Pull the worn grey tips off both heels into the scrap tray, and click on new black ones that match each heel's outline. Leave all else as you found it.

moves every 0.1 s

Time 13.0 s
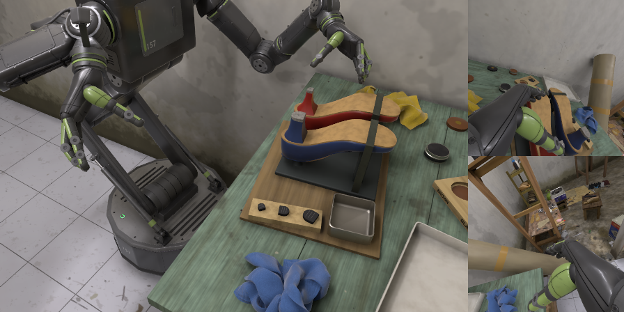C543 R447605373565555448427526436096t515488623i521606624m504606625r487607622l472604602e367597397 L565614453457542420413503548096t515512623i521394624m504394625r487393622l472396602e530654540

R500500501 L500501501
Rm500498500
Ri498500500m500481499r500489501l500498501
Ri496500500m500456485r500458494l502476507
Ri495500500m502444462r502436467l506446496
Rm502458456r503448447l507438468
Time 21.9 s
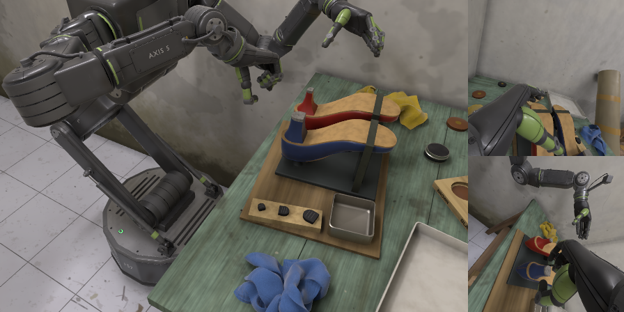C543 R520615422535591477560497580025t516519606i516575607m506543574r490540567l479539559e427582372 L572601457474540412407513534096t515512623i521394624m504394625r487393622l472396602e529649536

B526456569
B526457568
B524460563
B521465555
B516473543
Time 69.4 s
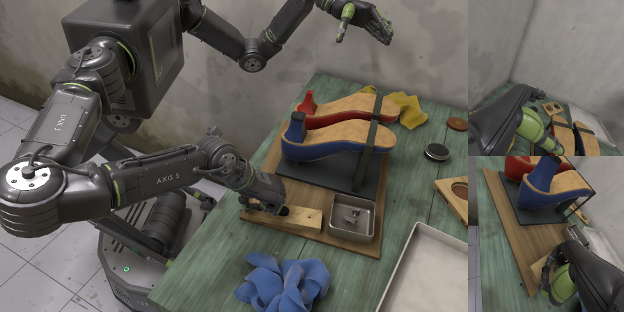C543 R517661381500600500597500526004t518533606i518560608m506544567r491540559l479540554e431599335 L582601468498540408401513508096t515512623i521394624m504394625r487393622l472396602e518649532

R500494501
R500491501
R499488501500499499500m500501498r500501499l500501498
R499483502
R501477503500498500500e500492500 Le501500500
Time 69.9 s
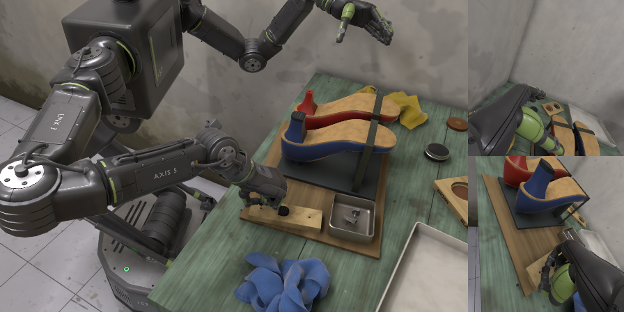C543 R517655381500600500596500527004t518533606i518560608m507545563r490541557l478542551e430599335 L582601468498540408401513508096t515512623i521394624m504394625r487393622l472396602e518649532

R503468507500493500500r500501499
R506459513500488500500
R509456520500485501500
R512458526500484501500
R515462533501484500500
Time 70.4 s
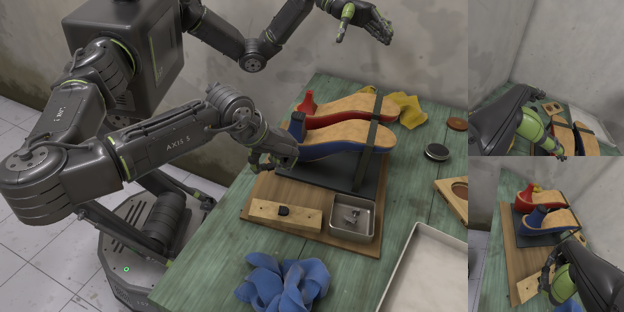C543 R521634389500600500588500547004t518533606i518560608m507545563r490542556l478542551e438592336 L582601468498540408401513508096t515512623i521394624m504394625r487393622l472396602e518649532

R517467538501484500500e540478509
R518473541500484500500e542477512
R519478543500484500500e544479516
R520482546501484500500e545483519
R521485547501484500500e545485523
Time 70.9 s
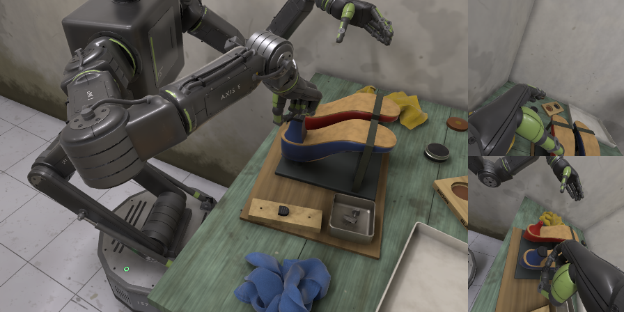C543 R532620411499600500570500571004t518533606i518560608m507545563r490542556l478542551e461581343 L582601468498540408401513508096t515512623i521394624m504394625r487393622l472396602e518649532

R521489547500484499500e545489526
R521493547500484499500e544493529
R521497547501484500500e542495532
R520500547501485500500
R518504542500487499500
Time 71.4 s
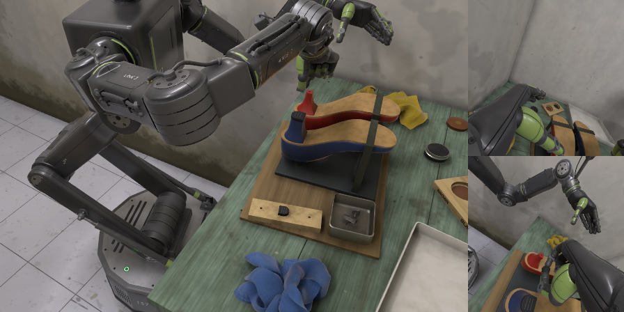C543 R544616436499600500546500589004t518533606i518560608m507545563r490542556l478542551e485577359 L582601468498540408401513508096t515512623i521394624m504394625r487393622l472396602e518649532

R515507534500491499500
R509509522501495500500
R504509512
hold
R499502500500500499500
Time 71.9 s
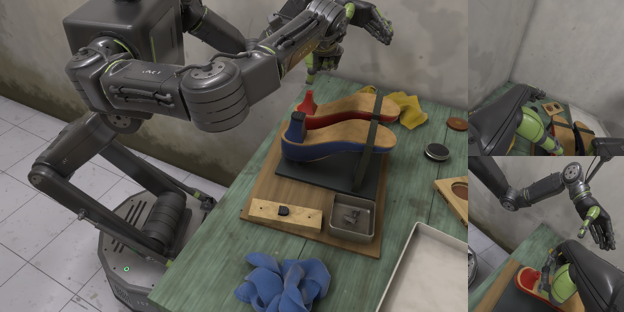C543 R549619447499600500537500593004t518533606i518560608m507545563r490542556l478542551e494580368 L582601468498540408401513508096t515512623i521394624m504394625r487393622l472396602e518649532

hold
hold
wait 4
R499501499t500506497i502492495r500501500
hold
hold
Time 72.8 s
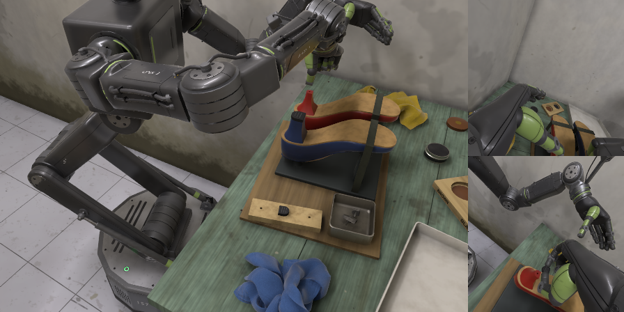C543 R549619447500600500537500593004t518533606i518560608m507545563r490543556l478542551e493580368 L582601468498540408401513508096t515512623i521394624m504394625r487393622l472396602e518649532

hold
R499505500
R499509500500499500500
R499511500e501500501
R499510500500499499500e501500501
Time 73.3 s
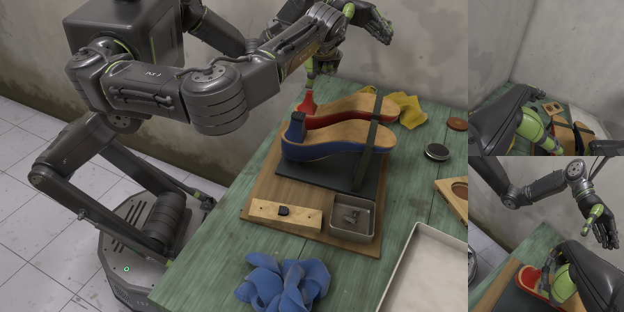C543 R549622447500600500536500593004t518533606i519560608m507545563r490543556l478542551e494581368 L582601468498540408401513508096t515512623i521394624m504394625r487393622l472396602e518649532

R499507500
R499505500
R500504500
R500504500
R499504500
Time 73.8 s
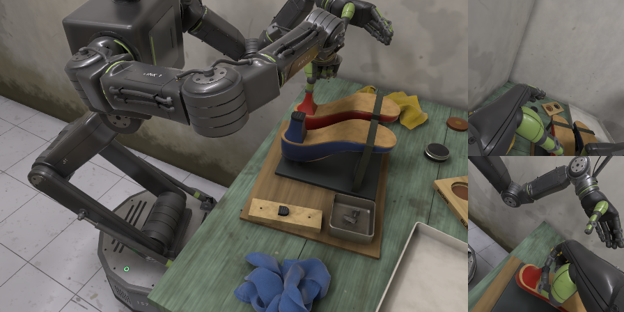C543 R550625447500600500536500593004t518533606i519560608m507545563r490543556l478542551e494582368 L582601468498540408401513508096t515512623i521394624m504394625r487393622l472396602e518649532

R499503500
hold
R499502500
hold
hold
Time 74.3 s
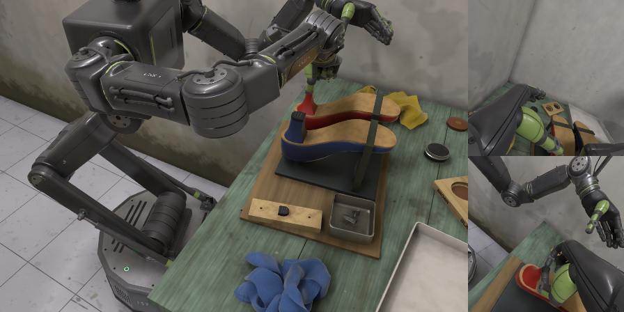C543 R550625447501600500536500593004t518533606i519560608m507545563r490543556l478542551e494582368 L582601468498540408401513508096t515512623i521394624m504394625r487393622l472396602e518649532

Rt501511495i502487492m500500501l500500501
Rt502518490i503481487
R498503500t502519490i504480487
R498504500t502520489i504480486
R498505500m500500499
